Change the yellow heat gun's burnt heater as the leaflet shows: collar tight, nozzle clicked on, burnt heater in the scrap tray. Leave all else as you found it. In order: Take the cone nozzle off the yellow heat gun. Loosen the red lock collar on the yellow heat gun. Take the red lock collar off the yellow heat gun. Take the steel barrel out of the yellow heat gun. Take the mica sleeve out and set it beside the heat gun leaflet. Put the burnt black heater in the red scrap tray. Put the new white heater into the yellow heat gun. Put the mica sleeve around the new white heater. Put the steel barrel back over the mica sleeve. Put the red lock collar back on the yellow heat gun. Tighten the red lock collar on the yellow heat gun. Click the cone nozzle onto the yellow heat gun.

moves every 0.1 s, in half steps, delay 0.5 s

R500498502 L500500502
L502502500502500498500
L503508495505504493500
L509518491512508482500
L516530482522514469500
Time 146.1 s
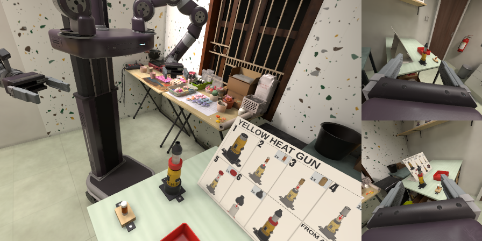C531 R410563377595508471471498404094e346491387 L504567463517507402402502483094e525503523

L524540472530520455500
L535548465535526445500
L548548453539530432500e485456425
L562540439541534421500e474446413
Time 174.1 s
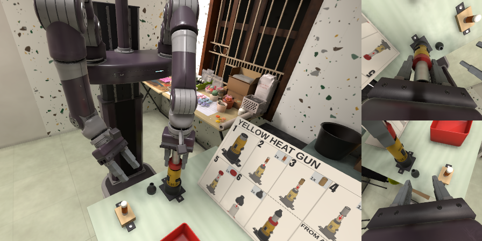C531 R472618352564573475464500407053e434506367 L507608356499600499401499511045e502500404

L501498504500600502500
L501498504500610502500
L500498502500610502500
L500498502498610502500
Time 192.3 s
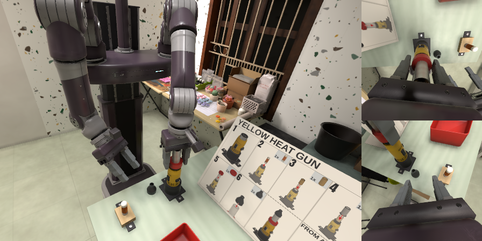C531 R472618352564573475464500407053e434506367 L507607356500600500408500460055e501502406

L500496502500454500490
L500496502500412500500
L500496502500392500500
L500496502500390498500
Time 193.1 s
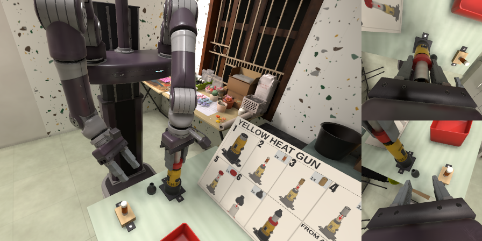C531 R472618352564573475464500407053e434506367 L507607356500600500433500425045e501502406

L501496504502388498500
L501496504502390498500
L501496504502390498500
L501496504502390498500
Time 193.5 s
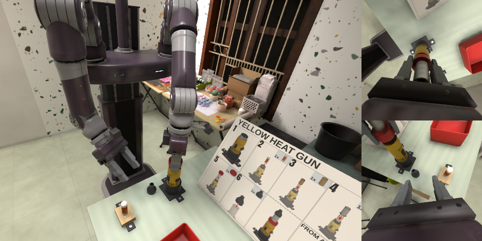C531 R472618352564573475464500407053e434506367 L507607356499600499509500400045e501502406

L501496504502390498500
L501496504502390498500
L501496504502388498500
L501496504502388498500
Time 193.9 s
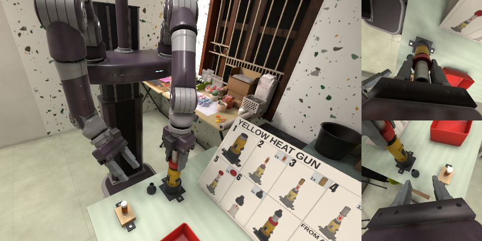C531 R472618352564573475464500407053e434506367 L507607356499600499579500439045e501502406

L501496504502390498500
L501496504502390498500
L499496504502390498500
L499496504502390498500
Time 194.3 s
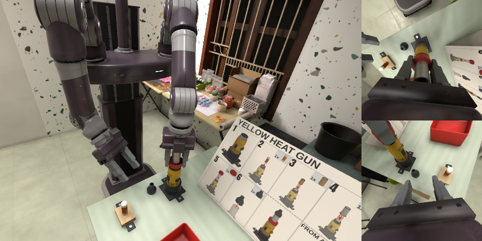C531 R472618352564573475464500407053e434506367 L507607356499600499599501516045e501502406

L499496504502388498500
L499496504502388498500
L499496504502390500500
L499496504502390500500
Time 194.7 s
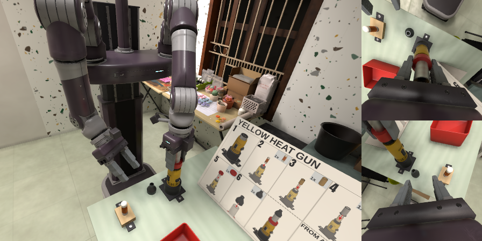C531 R472618352564573475464500407053e434506367 L507607356499600499546501589045e501501406

L499496504502390500500
L498496502502388500500
L498496502502388500500
L500496502502396500500
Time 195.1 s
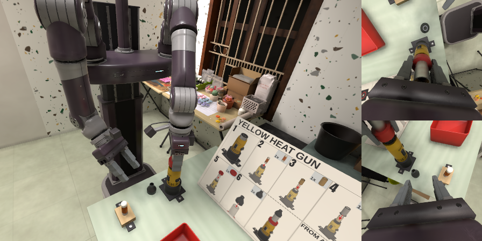C531 R472618352564573475464500407053e434506367 L507607356500600499476501597045e501501406

L500494502500436500500
L500490502500476500500
Le499488496
hold
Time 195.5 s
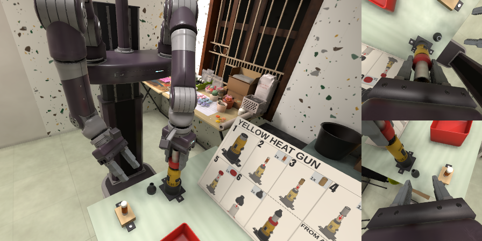C531 R472618352564573475464500407053e434506367 L507606356500600499413500548045e501501406

L501498504
hold
L501492504
L501462504
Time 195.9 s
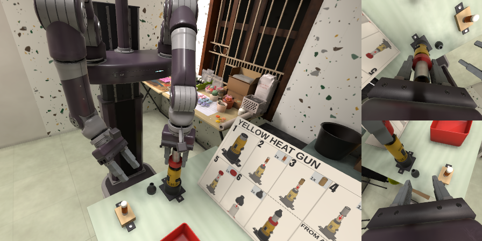C531 R472618352564573475464500407053e434506367 L507605356500600500401500511045e501500406

R503492504 L500430502
R513468504 L502408500496500499500
R525442507 L504402501492498499500
R542426508 L519410505482496501500
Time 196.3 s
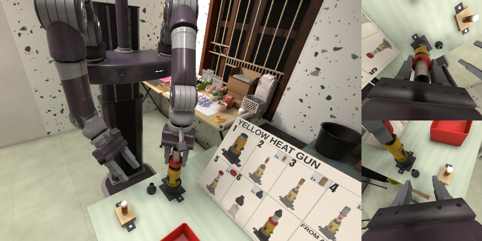C531 R472618352564573475464500407053e434506367 L507605356500600500401500511045e501500406

R554422511 L535426507472494502500
R564422511 L554438511466494503500
R570424510 L564444511466494503500
R572428510 L571452514466492503500
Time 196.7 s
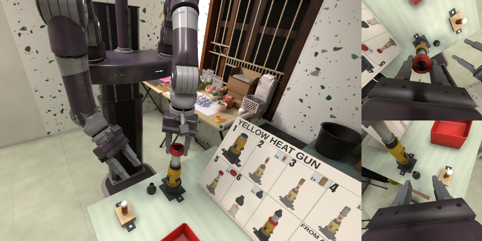C531 R474614352564573475463500407053e435504368 L507590355500600497401500511045e501491409

R572432512 L575458516466492501500
R570442512 L577464517466492501500
R566456511 L579466519468492501500
R549482507 L581468519465492499500
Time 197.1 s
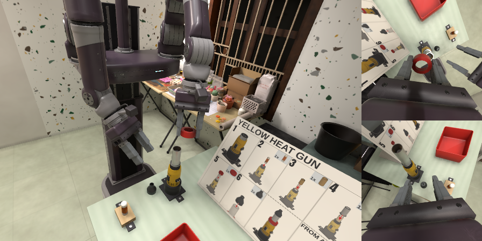C531 R485597354564573475463500407053e442489377 L516575357499597476400501507045e504475420

R531502506 L581472517466494501500
R513506504 L577474515466494501500
L569478515468494501500
R498498500 L542486510478494499500
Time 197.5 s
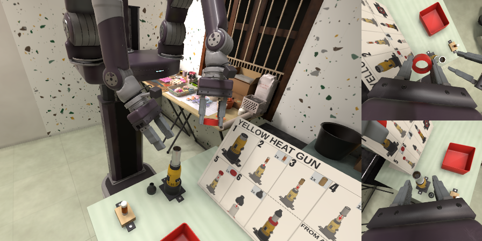C531 R501585357564573475463500407053e448477387 L532567360500588453400501500045e512468432

hold
hold
hold
hold
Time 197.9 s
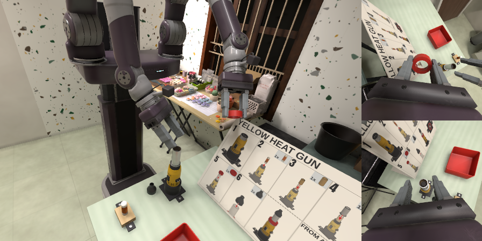C531 R507584358564573475464500407053e452477389 L550561364503574433400500495045e516474445

hold
hold
R496498501 L496498501
hold
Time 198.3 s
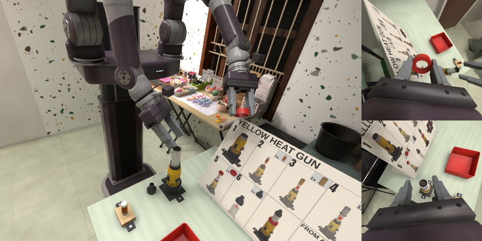C531 R507584357564573475464501407053e452477389 L553560365505569428400500493045e517477449

R498498500
hold
hold
R508522499
R516544496
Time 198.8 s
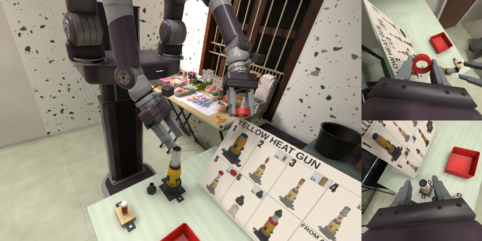C531 R506584357564573475464501407053e452477389 L553560364505569428400500494045e517477449

R512554496
R506546499
R502526502 L498498502500502500500
R498508502
hold
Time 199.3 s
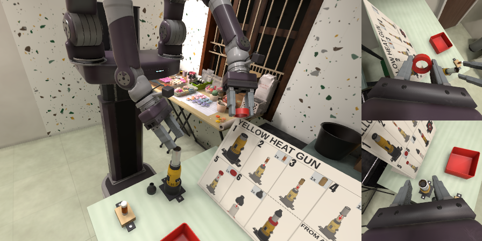C531 R507586357564573475464500407053e453479388 L553560365505569428400500493045e517477449

R498498502498500500460
R500498502500500500460
R500498500500500500464
hold
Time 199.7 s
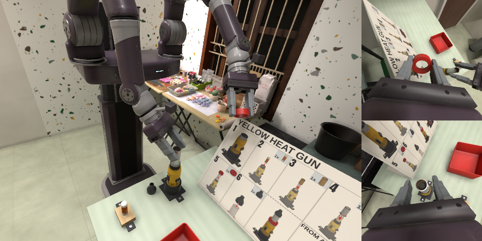C531 R509595356564573476464501407053e457487385 L553560364504569428400500494045e517477449

hold
hold
R498462502
R498426502
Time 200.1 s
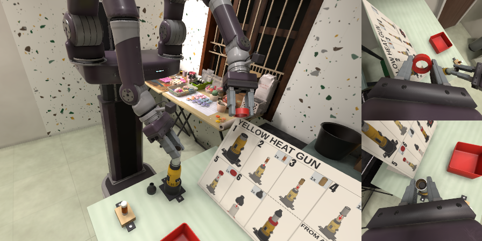C531 R509596356564573475464500407027e457487385 L553560365504569428400500494045e517477449

R496408501
R497410494
R495430477
R492456461
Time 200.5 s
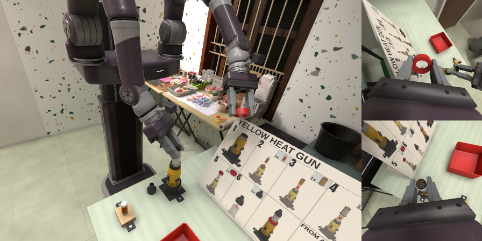C531 R509595356564573475464500407027e457487385 L553560364504569428400500494045e517477449

R490490447
R488520441
R488550443
R489570451
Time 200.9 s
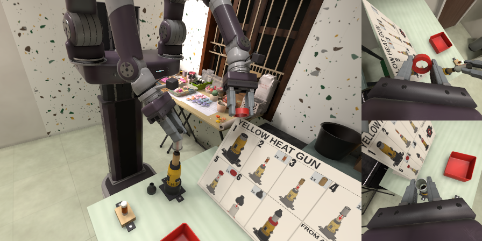C531 R509577355564573475464500407027e451474391 L553560365504569428400500494045e517477449

R491586463
R492596471
R493600479
R494602485
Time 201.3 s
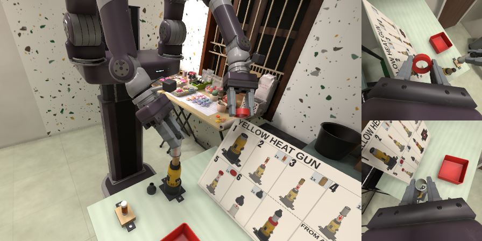C531 R507577344564573476464501407027e449472385 L553560364504569428400500494045e517477449

R495602491
R495598495
R496582499
R496562503
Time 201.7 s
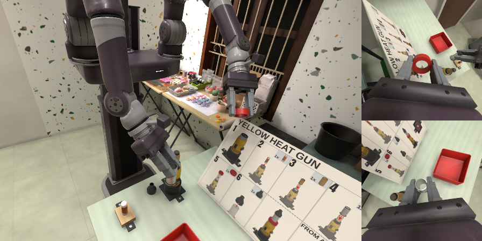C531 R506597335564573476464501407027e452488374 L553560364504569428400500494045e517477449

R497532505
R499510504
hold
hold
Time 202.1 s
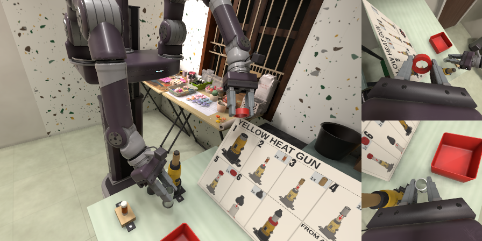C531 R506618333564573476464501407027e454509367 L553560364504569428400500494045e517477449

R498506500
R498516500
R498520502
R500516502
